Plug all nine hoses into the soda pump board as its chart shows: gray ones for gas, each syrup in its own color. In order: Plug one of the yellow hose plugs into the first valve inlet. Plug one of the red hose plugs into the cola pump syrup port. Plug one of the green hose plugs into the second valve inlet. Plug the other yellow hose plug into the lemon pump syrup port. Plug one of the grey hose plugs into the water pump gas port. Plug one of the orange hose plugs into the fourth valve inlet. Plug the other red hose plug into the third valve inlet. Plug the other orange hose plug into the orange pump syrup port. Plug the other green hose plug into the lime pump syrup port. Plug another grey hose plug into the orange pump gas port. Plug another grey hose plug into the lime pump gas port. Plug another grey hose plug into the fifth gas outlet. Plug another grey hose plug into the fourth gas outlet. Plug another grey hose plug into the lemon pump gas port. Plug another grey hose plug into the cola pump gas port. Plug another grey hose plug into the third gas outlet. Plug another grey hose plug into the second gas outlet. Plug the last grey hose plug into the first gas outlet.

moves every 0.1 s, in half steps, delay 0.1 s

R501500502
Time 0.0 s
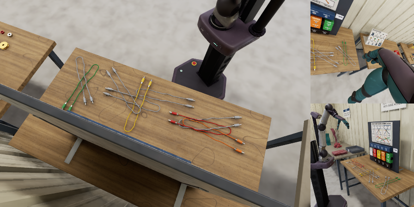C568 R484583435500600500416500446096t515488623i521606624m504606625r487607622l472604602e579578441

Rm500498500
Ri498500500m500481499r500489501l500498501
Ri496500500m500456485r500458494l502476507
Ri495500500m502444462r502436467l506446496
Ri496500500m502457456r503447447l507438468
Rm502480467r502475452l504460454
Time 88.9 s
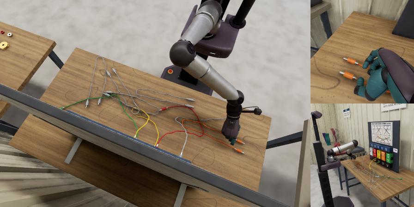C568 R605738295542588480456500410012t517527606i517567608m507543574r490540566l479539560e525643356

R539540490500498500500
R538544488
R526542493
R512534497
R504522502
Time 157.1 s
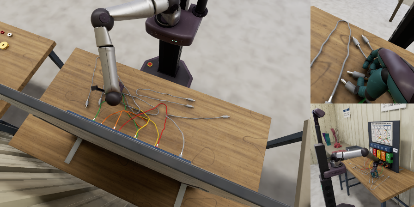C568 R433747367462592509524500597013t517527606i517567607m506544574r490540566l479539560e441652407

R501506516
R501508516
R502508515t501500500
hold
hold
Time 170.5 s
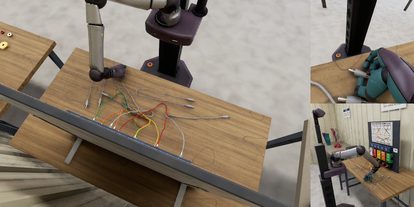C568 R439750401483592535590500543013t517528607i518567608m506544574r490541566l478539559e434640428

hold
hold
hold
R503500501
hold
hold
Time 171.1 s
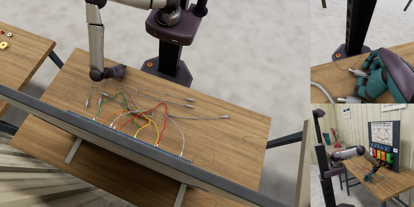C568 R440750401483592535590500543013t517528607i518567608m506544574r490541566l478539559e434640428

hold
hold
Rt500505500i500495500
hold
Ri500495500
Ri501495500
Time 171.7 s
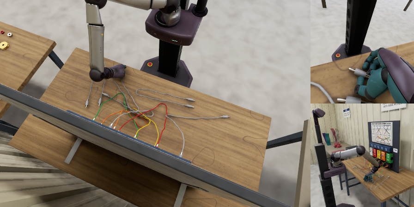C568 R440750401483592535590500543008t518530607i518564608m506544574r490541566l478539559e434640428

Ri501495500
Rt500497500i501495500
Rt500499499i500499499
Rt500505497i500496497m500500498r500500498l501500498
Rt501511495i501493495m500500497r500500497
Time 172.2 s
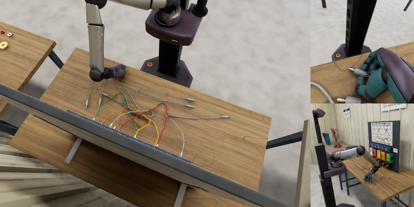C568 R440750401483592535590500543006t518530607i519558608m506544574r490541566l478539559e434640428

Rt501509496i501494496m500500497l501500497
Rt501505499i501495499m500500497r500500497
Rt500503499i500496499m500500497r500500497l501500498
Rm500500497l501500498
Rm500500497r500500497l500500498
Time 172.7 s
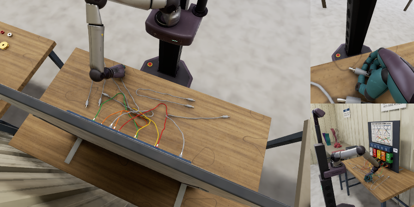C568 R440750401483592535590500543003t518533606i518559608m507544570r490540562l479539556e434641428

Ri501495498m500500497l500500498
hold
R503488501t500506497i501493496m500500497r500501498l500501498
R503468501t501508496i502491495r500501498
R503440501500490500500m500501498r500501498
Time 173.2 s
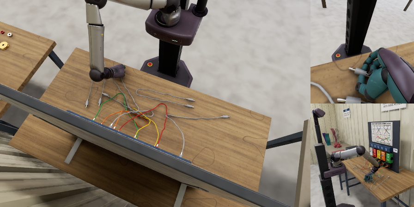C568 R440749401483592535590500543003t518534606i518559608m507544566r490540559l479540553e434640428

R502418503500472500500t501509496i502490495m500501498r500501498l500501499
R504406495500450500500
R501402483501434502500
R501412460501424502500t501510496i502489495r499501499l500501499
R496426437501420502500t501512494i502487493
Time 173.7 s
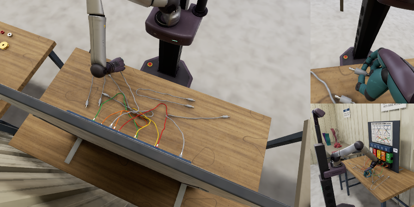C568 R440732400475592529576500565002t518534606i519558608m507545563r490542556l478541551e440627428

R495440416503420501500t502514492i503486491e536476449
R492446404503420501500t502517491i501484489r500501500e533486447
R491450399501418502500t503515492i499486491
R490450398499418503500t503516491i503485490
R490452398499418503500t504518489i504483489
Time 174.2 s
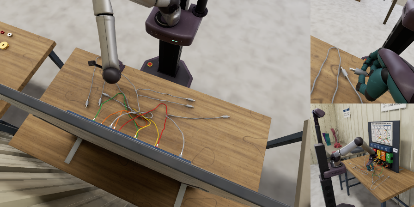C568 R437718381462592510524500597002t517534606i519557607m507545563r490543556l478542551e448620418

R489452396499418503500t503520488i504481488
R489452396499418503500
R489452396499418503500
R487452397498418501500i504481487
R487452397498418501500e510484508
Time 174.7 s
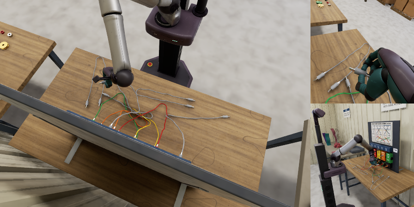C568 R435708356463591484461500592002t518534606i519557608m507545563r490543556l478542551e455614412

R486454395498418501500
R483456390498420501500
R478468389498430501500
R471486390498448501500
R470506403497468499500
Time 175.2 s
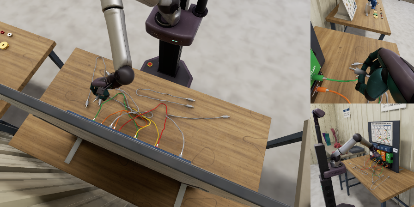C568 R432698331478591466415499553002t518534606i519557608m507545563r490543556l478542551e456612414

R472520421497484499500
R478520450
R489512474
R494504494t503518489i504483488
Rt502514493i503486492m500500499r500501499
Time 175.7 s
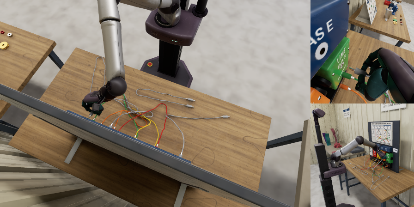C568 R427700314484591463408500539002t518534606i519557608m507545563r490543556l478542551e455620406

Rt502509496i502490495l500500499
Rt501509496i502491495
hold
Rm500500501r500499500l501500501
R501498502
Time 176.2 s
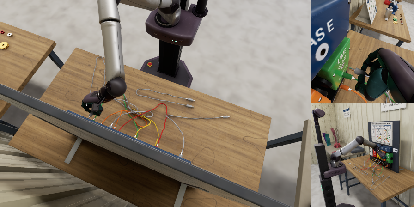C568 R427701314484591462408500539002t518534606i519557608m507545562r490544555l478542550e455620406

R500496496504500500500
R496492490510500496500
R496492486513500494500
R494492487513500494500
R495494489510500496500
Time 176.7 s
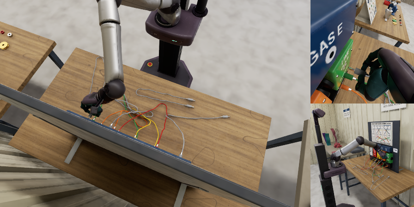C568 R426700313485593466408500539002t518534606i519557608m507545563r490543556l478542551e456621404

R496496490
R496498493
R497498495
R498498497
hold
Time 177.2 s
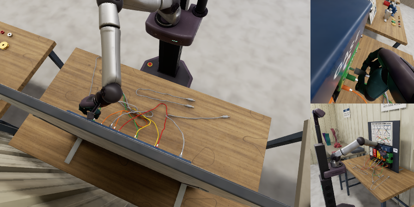C568 R425700311487595470408500540002t518534606i519557608m507545563r490543556l478542551e456624401

hold
hold
R500500500
R499500498
R499498494
R497498492
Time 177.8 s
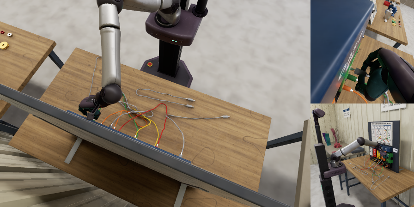C568 R425700310487595470408500539002t518534606i519557608m507545563r490543556l478542551e457624401

R495498489t502510495i502489493
R496498486t502512494i502487492
R496496486t503514492i502486490
R497494483t503516492i502484489
R496494482500500500500t504518490i502482487
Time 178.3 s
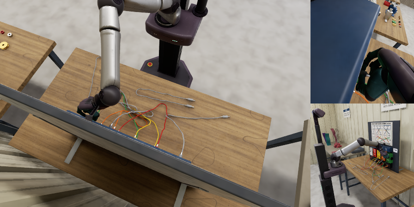C568 R424700308487595471408500540002t517534606i520557608m507545563r490543556l478542551e457626399

R496496482t505520489i504481486
R496496486
hold
Rt503520488i504481487
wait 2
R499496498
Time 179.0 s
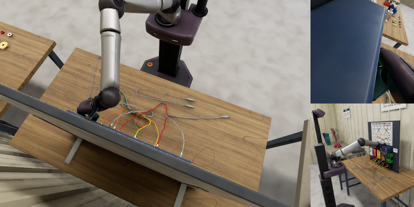C568 R424700306487595471408499540002t515535605i519558608m507545563r490543556l478542551e458627397

R501498506
R503498508
R504498510
hold
hold
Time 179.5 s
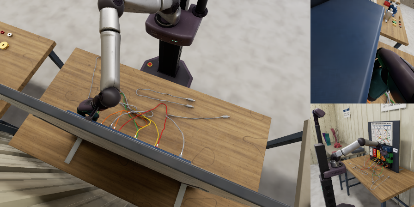C568 R424700307487595471408499540002t516535606i519557608m507545563r490543556l478542551e457626398

hold
R502498503
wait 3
Rt502512494i502487493
Rt500502499i500497499
Rt500498500i500501500
Rt500496501i500504500
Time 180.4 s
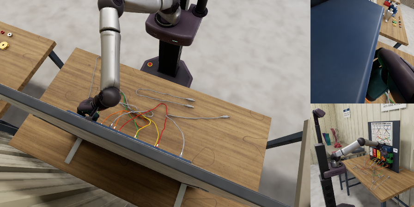C568 R424700307487595471408499540003t517534606i519558608m507545563r490543556l478542551e457626398

Rt499493499i499508499m500499502r500499501l500499501
R499498503t500492500i499509499m500499506r500499502
Rt500496500i498506500m500498507r500498506l501498505
Rt501500500i499502500m500499507r500499504l500499504
R503490508m500500506r500497505l501498506
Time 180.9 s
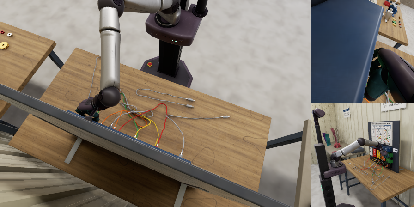C568 R424700307487595471408499540015t517526606i518568608m507543569r490541559l478540554e457626398

R508468521500504500500i500499500r500498503
R518448543498512501500r500499503l501499504
R531444575498530501500r500500502
R538462601498546501500m500500501
R537496619498558501500r500500502
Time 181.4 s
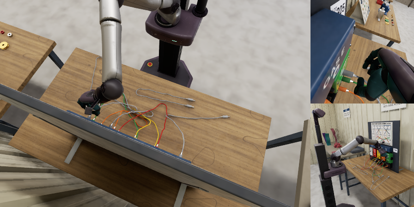C568 R427692316483594471413500550013t517527606i517567608m507544573r490539564l479539559e458619403

R531530625498564501500r500501501
R525556626498566501500r500501501
R520574622498566501500
R516584615499568503500
R514596605499568503500
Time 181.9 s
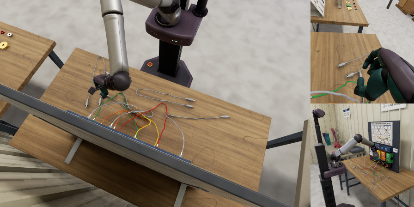C568 R433701343470593480446500584013t517527606i517567608m507543574r490540566l479539560e458614409

R512612582499570503500e466566476
R507622557499568503500
R504626528499562503500
R503614512502552503500
R502596503501542502500
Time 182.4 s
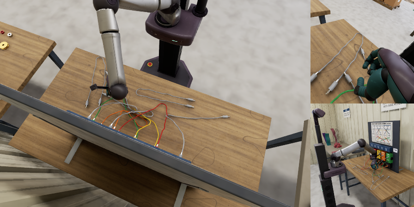C568 R434726358462592498495500600013t517527606i517567608m507543574r490540566l479539560e451628404

R501568502501530502500
R499538503498518501500
hold
hold
hold
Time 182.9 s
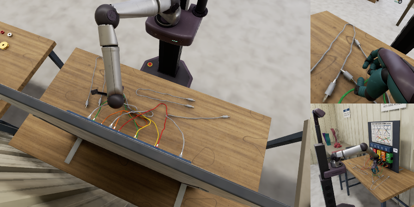C568 R434738358461592505513500599013t517527606i517567608m507543574r490540566l479539560e450640398

hold
hold
R500498500
hold
R500498500
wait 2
R484514501500504500500
R468528501500508500500
R459544502500512500500
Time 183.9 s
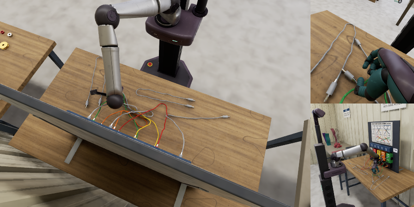C568 R433739358461592505514500599013t517527606i517567608m507543574r490540566l479539560e450641398

R462548503500512500500
R476546503
R489538502
R497522502
R499510503
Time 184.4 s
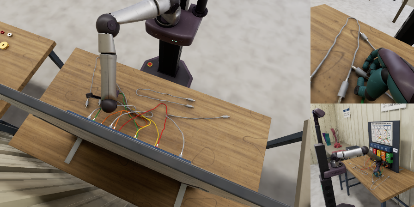C568 R427749358462592508520500598013t517527606i517567608m507543574r490540566l479539560e449650396

hold
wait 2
Rt500505500i500495500
hold
Ri501495500
Ri501495500
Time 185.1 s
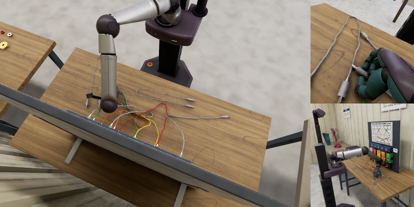C568 R427750358462592508520500598008t517531606i518563608m507543574r490540566l479539560e449651396

Ri501495500
Rt500498500i500498499
Rt501504498i501494497m500500498r500500498l500501498
Rt501510496i501490495m500500497r500500497l500500497
Rt501512495i502489495l501500497
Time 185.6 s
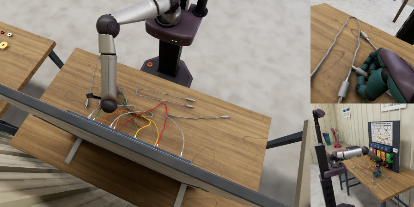C568 R427750358462592508520500598005t517531606i518559607m507543574r490540565l479539559e449651396

Rm500500497r500500497l501500497
Rt501511495i502490495m500500497r500500497
Rm500500497l500500498
Rm500500497r500500497l500500498
hold
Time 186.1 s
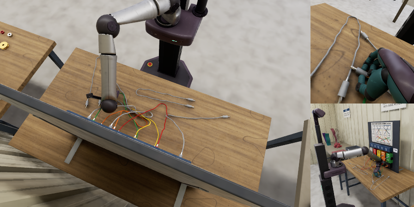C568 R427750358462592508520500598002t517534606i519558608m507544569r490540561l479539555e449651396

Ri502489494m500500497r500501497l500501498
R505496511t502516491i503484490m500500497
R509490530t503520488i504480487m500500497l500501498
R517480550500496500500t503521488m500501498r499501499
R529468569500488500500m500501498l500501499
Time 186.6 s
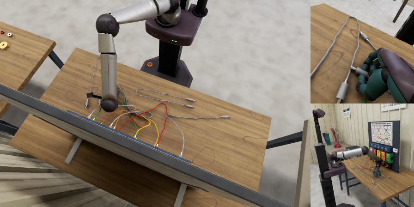C568 R427749360461592508520500598001t517534605i519558608m507544565r491541557l479540552e448650397

R543450577500474500500r499501499
R557430575500458500500e499398559
R558406555500446500500e514390557
R551386525500440500500r500502499
R537374495500440500500
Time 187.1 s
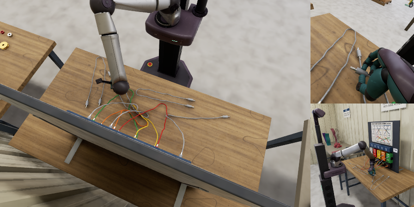C568 R436737374460592498497501600001t517535605i519558608m507545563r490542556l478541551e447630409

R529372475501442502500
R522372463501444502500
R519376451501444502500
R510384437500444500500e540438541
R502394421500442500500e530454533
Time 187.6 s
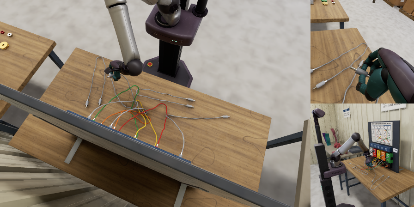C568 R443709368465592481453500588001t517535605i519558608m507545563r490543556l478541551e458607420

R496402408500442500500e522470524
R491410399499442503500
R489416396498444501500
R487418393498444501500
R486420391498446501500
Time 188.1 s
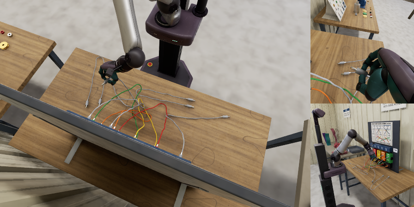C568 R443687347476592468419500559001t516535605i519558608m507545563r490543556l478541551e463600425

R484424387498446501500
R480444390498454501500
R475470393498466501500
R474498405498480501500
R474514424
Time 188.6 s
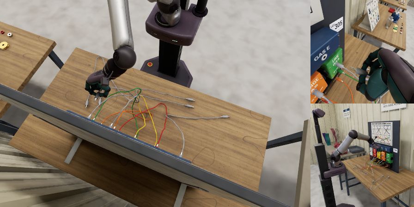C568 R440673322490592461403500525001t516535605i519558608m507545563r490543556l478541551e461603421

R481518451
R490510476
hold
hold
R499500503
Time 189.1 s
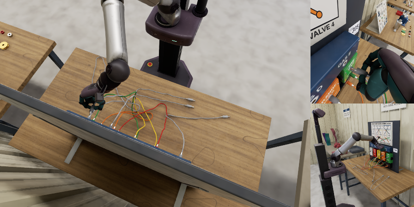C568 R436676310491591461402500522001t516535605i519558608m507545563r490543556l478541551e460609413

hold
hold
hold
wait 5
R500496500503508498500
R500496496505516497500
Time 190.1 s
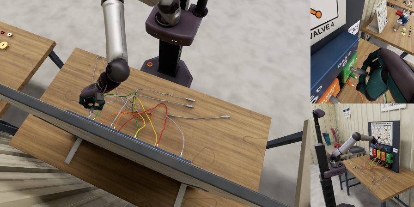C568 R436676310491591460402500522001t516535605i519558608m507545563r490543556l478541551e460609413

R501496490508522497500
R501498490508522497500
R500496488511514495500
R495494489513508494500
R495494489510502496500
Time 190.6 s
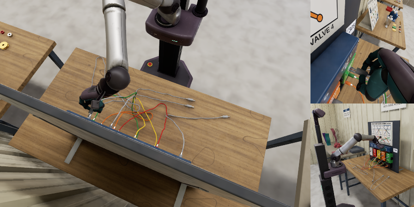C568 R435675308488594467406500535001t516535605i519558608m507545563r490543556l478541551e462612405

R495496492
R497498492
R496498493
hold
hold
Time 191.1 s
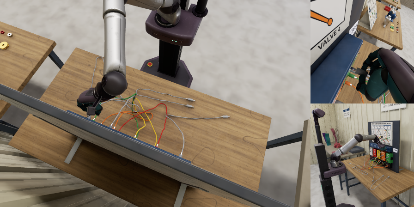C568 R434675306489595471407500536001t516535605i519558608m507545563r490543556l478541551e463615401

hold
hold
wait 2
R500498500
R499498498
R498498497
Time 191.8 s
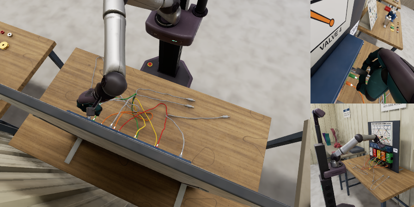C568 R434675306489595471407500536001t516535605i519558608m507545563r490543556l478541551e463615401

R497498492
R495498489
R496498486
R496498486
R496496486
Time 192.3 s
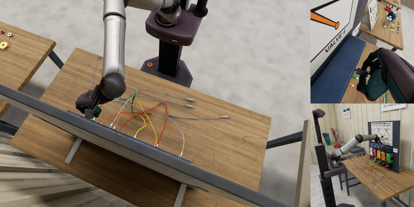C568 R433675304489595471407500536001t515535605i519558608m507545563r490543556l478541551e464617399

R495496484
R496496482
R496498486
hold
hold
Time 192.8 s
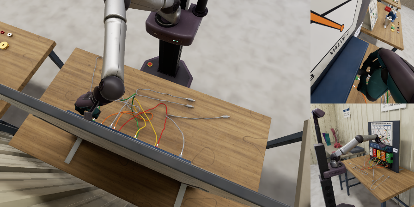C568 R433675302489595471407500536001t514535605i519558608m507545563r490543556l478541551e464618397

R499498498
R501500506
R503500508
hold
R503498505
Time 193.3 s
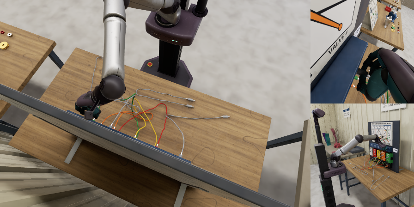C568 R433675303489595471407500536001t516535605i519558608m507545563r490543556l478541551e464617398

hold
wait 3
Rt502511495i502489494
Rt499500500i500499500
Rt500498500i500502500
Rt500496501i499503499
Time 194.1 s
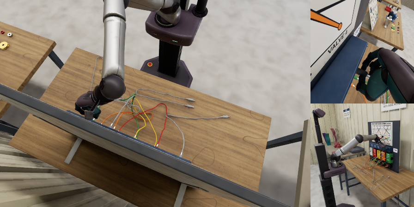C568 R433675303489595471407500536002t516534606i520558608m507545563r490543556l478541551e464617399

Rt500492500i499508499m500499503r500499502l500499502
Rt500492500i498508499m500499506r500500504l500499504
Rt501497500i499506500r500499504l500499503
Ri499501500m500500506r500498506l501499505
R501486509500502500500m499500506r500498505l501499504
